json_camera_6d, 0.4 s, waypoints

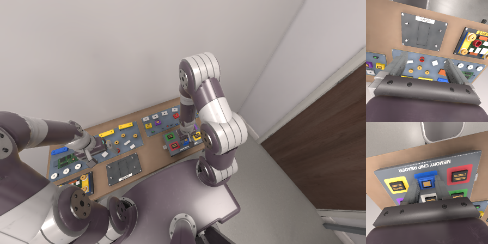R 19 108 762, 0 54 84, -90 36 -23, 39. L -366 156 583, 0 55 84, -90 36 -24, 94. Base. Camera 737, 0 -55 -84
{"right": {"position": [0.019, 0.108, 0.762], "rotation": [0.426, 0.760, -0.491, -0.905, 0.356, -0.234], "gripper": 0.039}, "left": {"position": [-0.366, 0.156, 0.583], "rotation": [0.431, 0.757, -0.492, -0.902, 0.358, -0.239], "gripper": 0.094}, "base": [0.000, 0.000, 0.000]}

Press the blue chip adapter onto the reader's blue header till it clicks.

{"right": {"position": [0.019, 0.107, 0.761], "rotation": [0.434, 0.758, -0.487, -0.901, 0.363, -0.238], "gripper": 0.050}, "left": {"position": [-0.367, 0.157, 0.582], "rotation": [0.431, 0.755, -0.494, -0.902, 0.360, -0.237], "gripper": 0.094}, "base": [0.000, 0.000, -0.001]}
